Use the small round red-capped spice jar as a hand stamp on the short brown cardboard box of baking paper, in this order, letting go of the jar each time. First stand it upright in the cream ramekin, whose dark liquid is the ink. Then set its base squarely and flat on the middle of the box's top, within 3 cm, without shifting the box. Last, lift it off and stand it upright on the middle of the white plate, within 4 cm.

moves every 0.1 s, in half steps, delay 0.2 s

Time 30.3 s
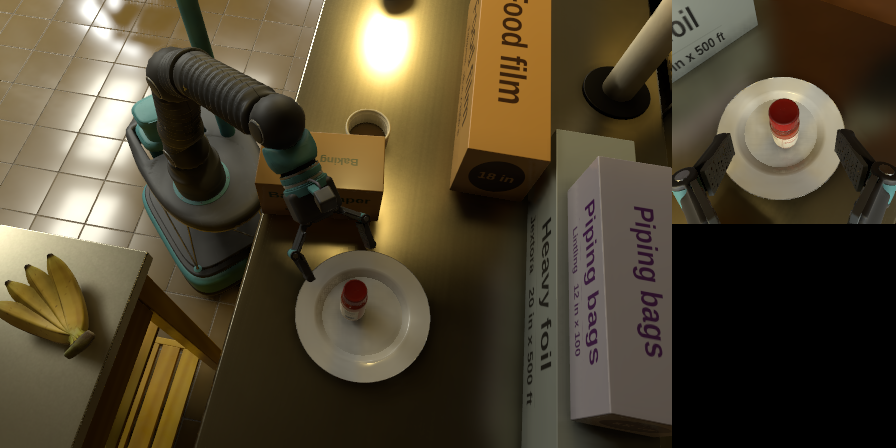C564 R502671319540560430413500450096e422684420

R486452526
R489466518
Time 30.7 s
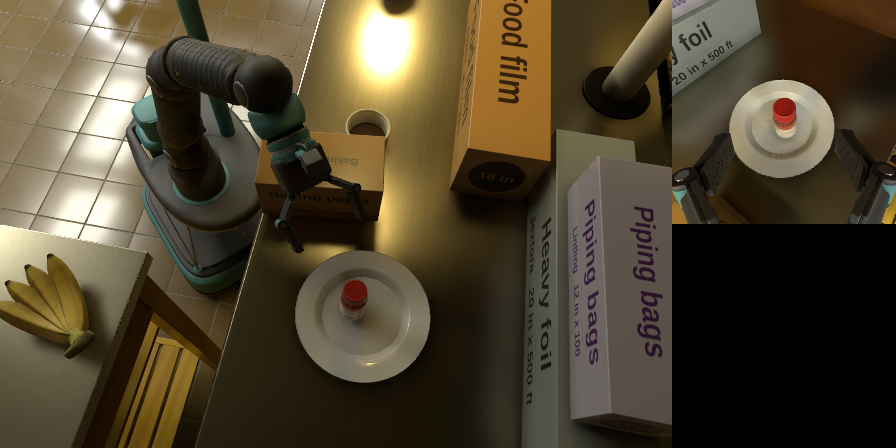C564 R498662324540560431413500450096e422685421

hold
hold
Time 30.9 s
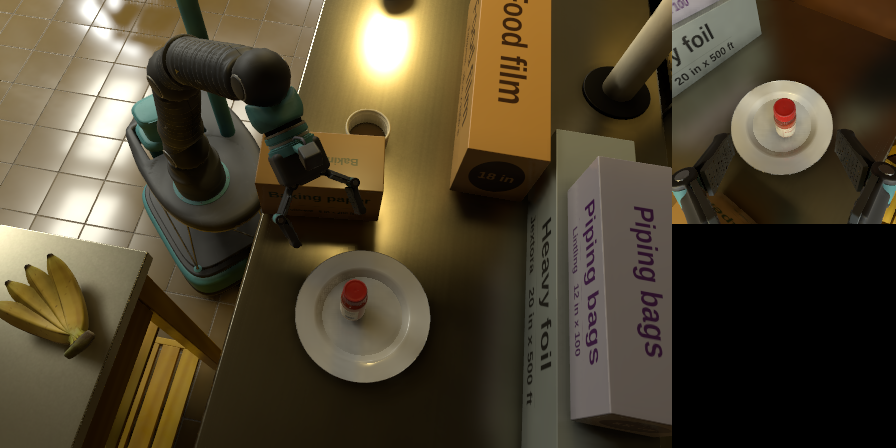C564 R498661324540560431413500450096e423685420

hold
hold
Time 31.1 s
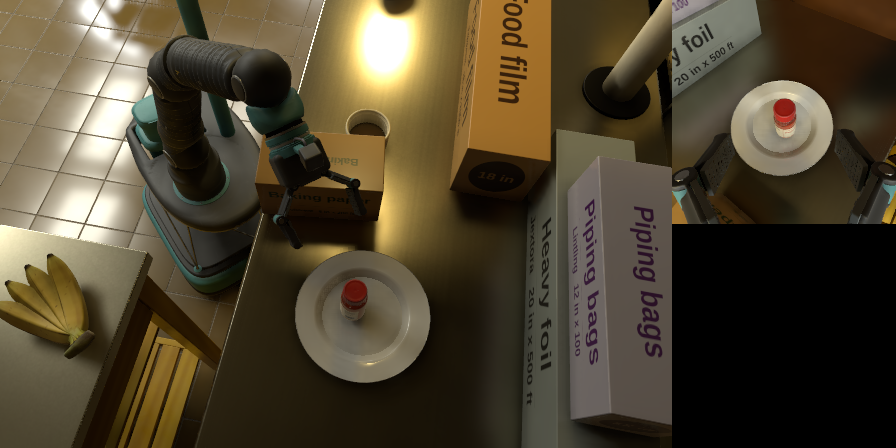C564 R498661324540560431413500450096e423685420

hold
hold
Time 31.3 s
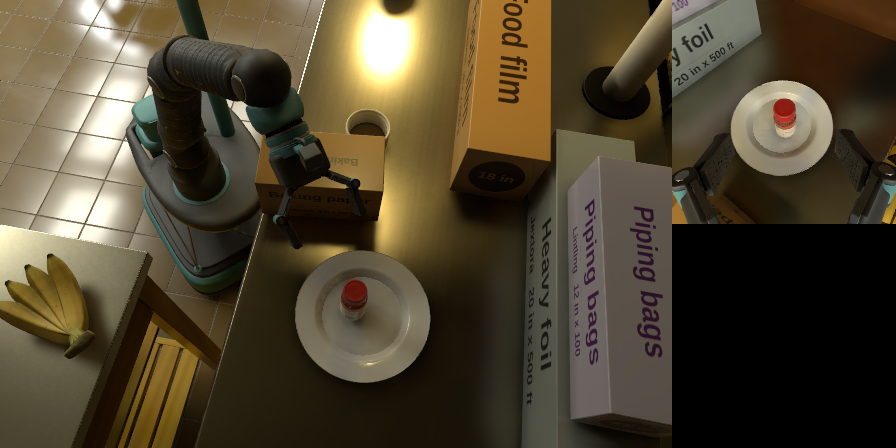C564 R498661324540560431413500450096e423685420

hold
hold
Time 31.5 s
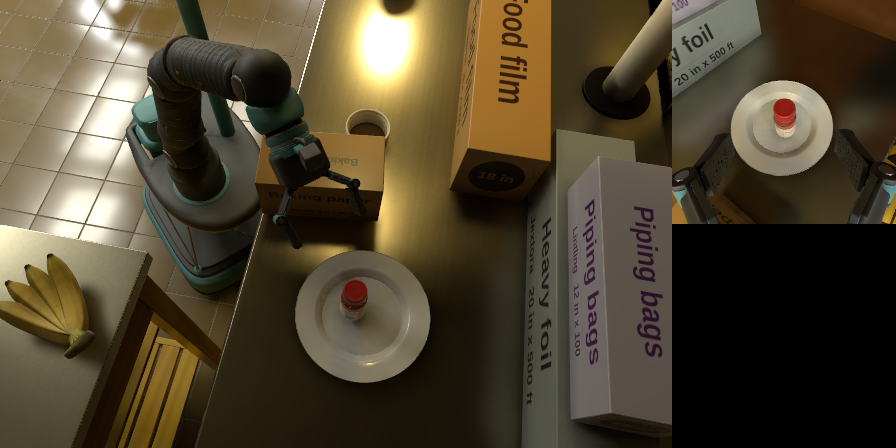C564 R498661324540560431413500450096e423685420

hold
hold
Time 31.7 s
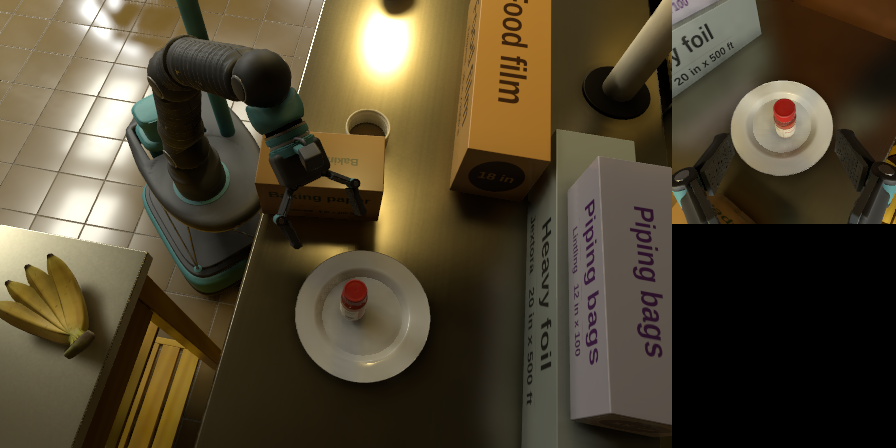C564 R498661324540560431413500450096e423685420

hold
hold
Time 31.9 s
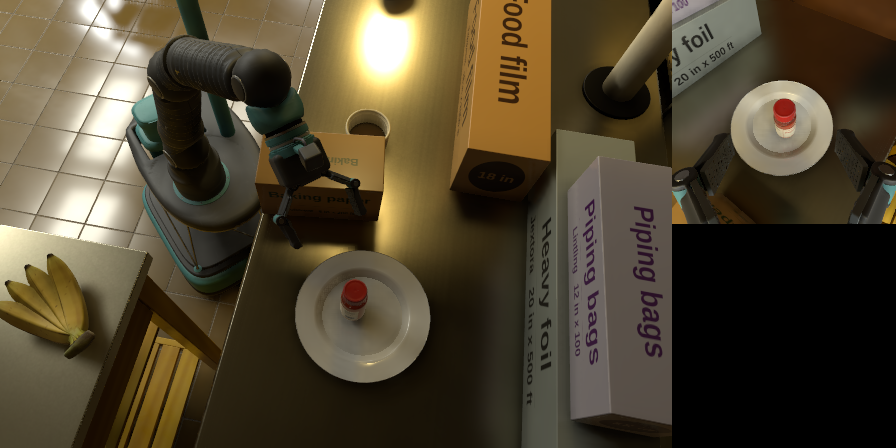C564 R498661324540560431413500450096e423685420

hold
hold
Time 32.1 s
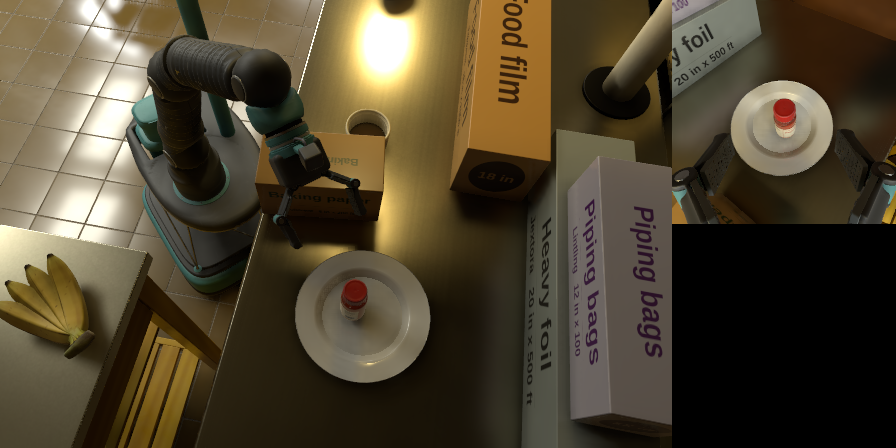C564 R498661324540560431413500450096e423685420

hold
hold
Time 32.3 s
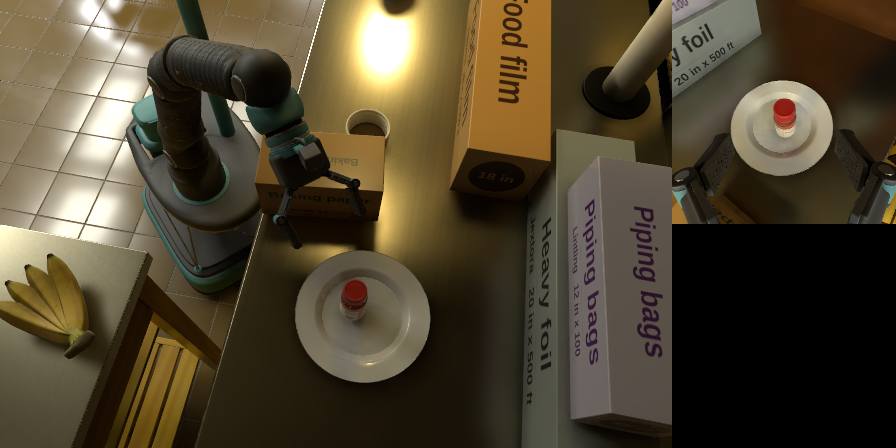C564 R498661324540560431413500450096e423685420

done
